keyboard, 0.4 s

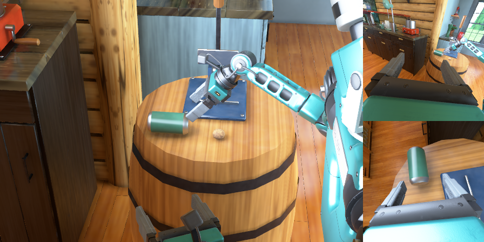R 29 858 1327, -66 75 9, 12 0 99, 94. L -28 659 684, -37 7 92, 93 7 37, 94. Camera 943, 0 57 83, 100 1 0

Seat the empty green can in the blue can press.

R> a28 f37 s1 x8
